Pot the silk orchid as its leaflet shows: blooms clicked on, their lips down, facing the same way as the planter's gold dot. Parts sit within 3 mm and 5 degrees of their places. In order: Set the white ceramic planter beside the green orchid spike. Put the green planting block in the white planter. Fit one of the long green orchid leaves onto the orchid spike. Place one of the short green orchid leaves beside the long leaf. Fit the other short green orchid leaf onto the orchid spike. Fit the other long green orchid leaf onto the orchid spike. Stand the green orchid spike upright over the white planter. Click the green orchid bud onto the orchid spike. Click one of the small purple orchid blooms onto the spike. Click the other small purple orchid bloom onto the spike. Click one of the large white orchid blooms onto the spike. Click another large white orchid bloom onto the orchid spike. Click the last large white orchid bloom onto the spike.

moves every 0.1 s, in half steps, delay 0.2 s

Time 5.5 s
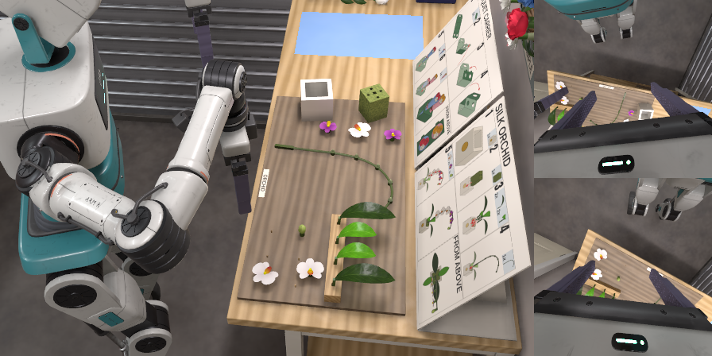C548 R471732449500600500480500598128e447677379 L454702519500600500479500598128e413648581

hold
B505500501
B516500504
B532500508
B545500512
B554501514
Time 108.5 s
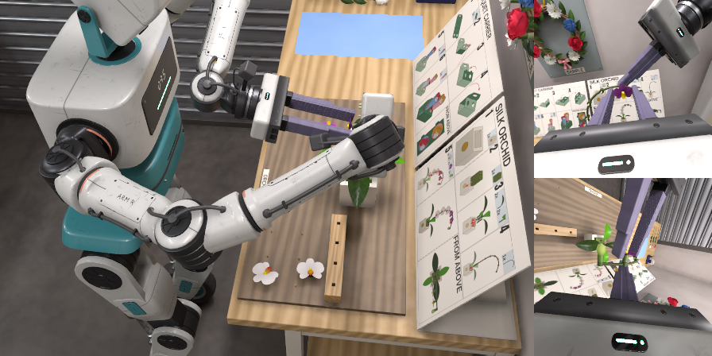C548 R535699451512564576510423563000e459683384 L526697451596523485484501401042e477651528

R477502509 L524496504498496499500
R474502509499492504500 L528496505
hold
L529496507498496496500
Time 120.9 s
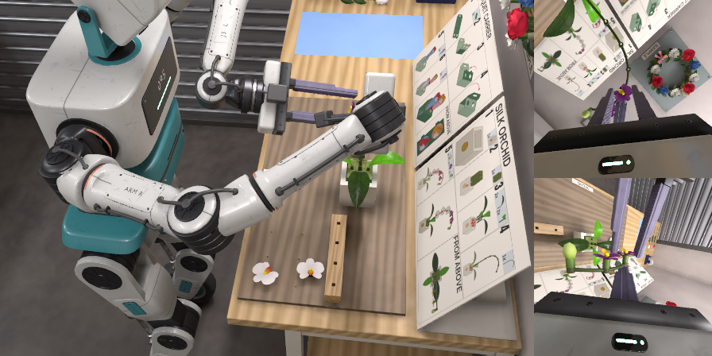C548 R538700465512564576510423564000e464682390 L529699465598519496514444582041e476649531

hold
hold
R472502512500490507500
hold
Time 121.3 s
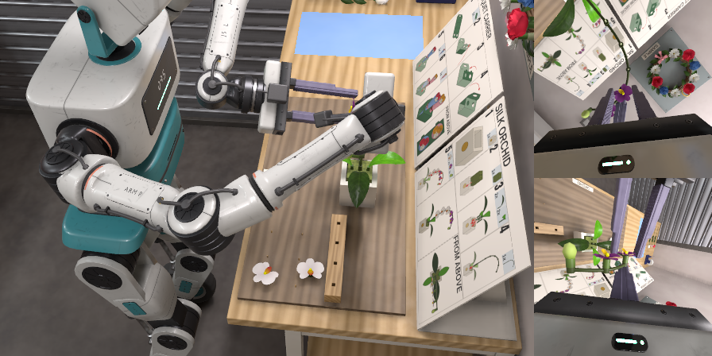C548 R538700465512564575510424564000e464682390 L529699465598519496514444582041e476649532

hold
R479502510499492504500 L519498504
R486500507501494503500 L515498503
R493500503500498500500 L509500501
R500500500500500500500 L503500499500500500511
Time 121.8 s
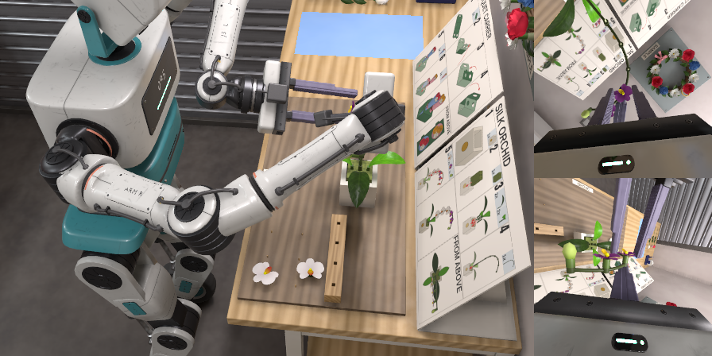C548 R538700465512565575510424564000e464682390 L529699465598519496513445582041e476649531

Le496494499
L502500501
hold
hold
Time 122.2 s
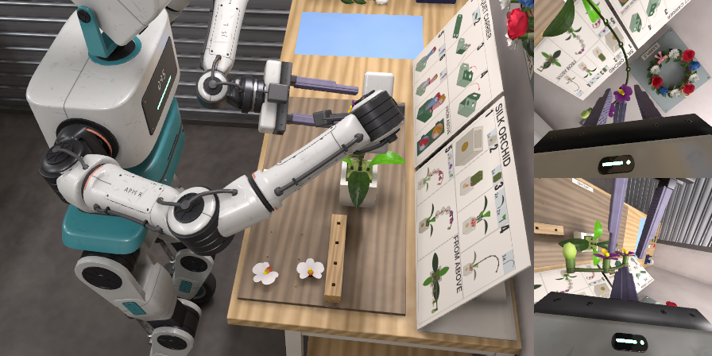C548 R538700465512565575510424564000e463682389 L529699465598519496514445582052e476648531

hold
R514500497502500501500 L476500503
R528504497505498503500 L453502509
R530514501508496506500 L448512520501498503500
R527528506509496508500 L458528534503496507517
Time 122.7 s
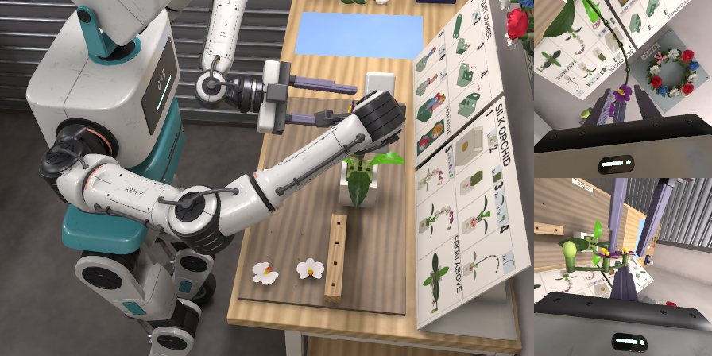C548 R539700465512564576511423563000e464682391 L527699466598518496513445582052e475648531

R517544511514496512500 L484554555507494514500e511506520
R506556516519494515500 L514574572511492520500e524514536
R496564519524492519500 L531586582512486528500e532524549
R490568522528490519500 L532594587514482536500e535530555
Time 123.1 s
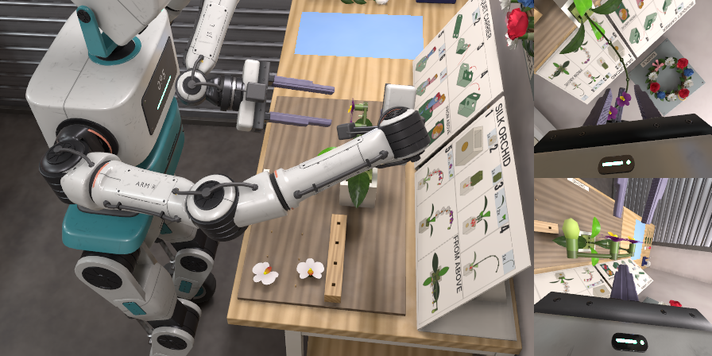C548 R544705466505558581514419557000e470687399 L519705473597524499515443581052e476648533

R485570519527492514500 L523598591515478549500e533532561
R485566519523496506500 L512600593514474558500e532534567
R488564514515498496500 L500600592510476567500
R497558508510500490500 L492600589502480572500
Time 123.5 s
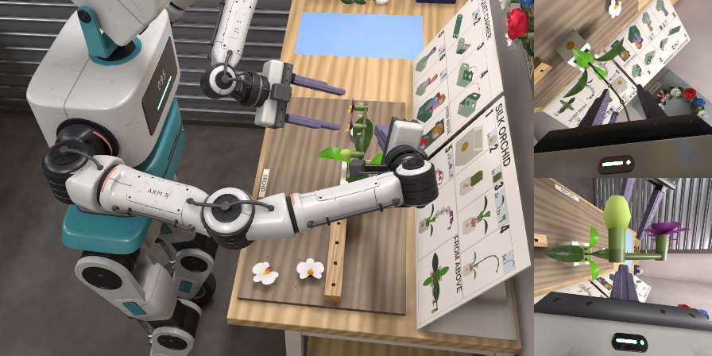C548 R542720470493542591521412542000e473700402 L525725492586548515521440577069e483654544

R506542502505502489500 L493598585490494568500
R513526499502502489500 L501594580480508561500
R511506512500502490500 L521586572471524550500e478572650
R506496531500502490500 L541580564464538538500e463574637
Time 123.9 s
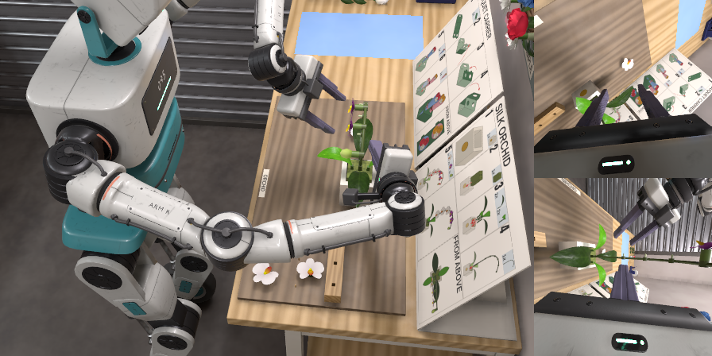C548 R542732472495534594516407534000e470711400 L524747511549583524539454579069e489665566

R502500540500502490500 L558568557466542528500e467572598
R500510543501502491500 L569556547473538518500
R502514536500502493500 L563542536482530512500
R502514526 L545528526491520506500
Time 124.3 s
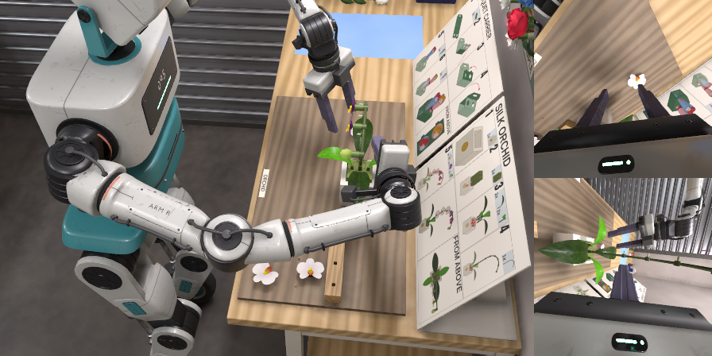C548 R543733478499534594509406534000e470712400 L532764526522597494567489573069e483681594

R501508513499500497500 L524512514497510501500
hold
hold
L498500499500500500500
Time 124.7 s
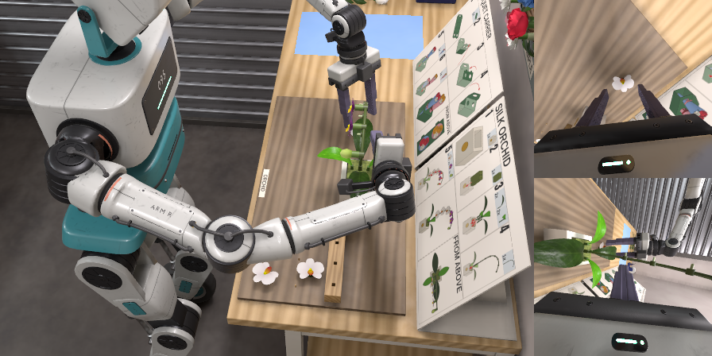C548 R544736483501534594506406534000e470715401 L543771532514597482578500562069e483688596

hold
L500500500
L500502500
L500518500
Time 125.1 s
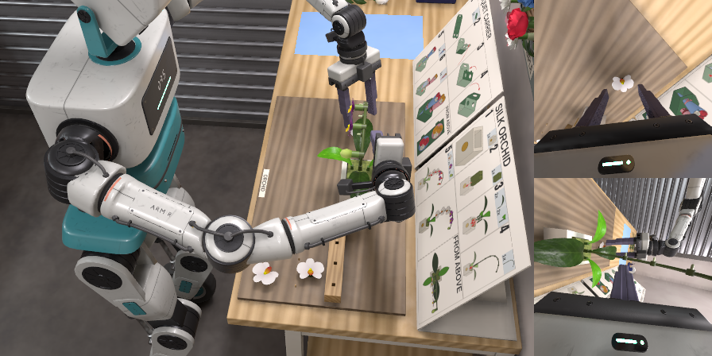C548 R544736483501534594506406534000e470715401 L542771532514597482578500562069e482689597

L500534500
L501538498
L500536500
L500528500
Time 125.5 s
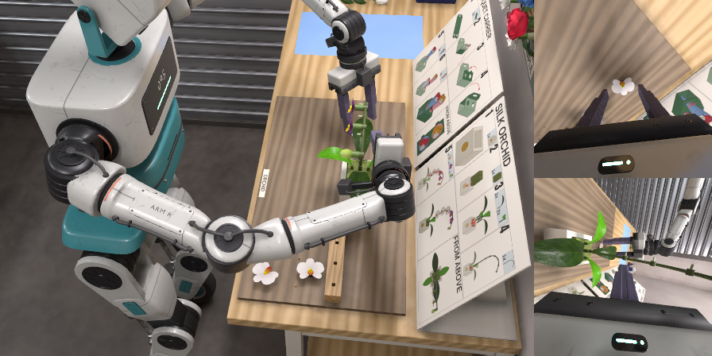C548 R544735483501534594506406534000e470715401 L543776532514597482578500562069e483690596

L500520500
L500510500
hold
hold
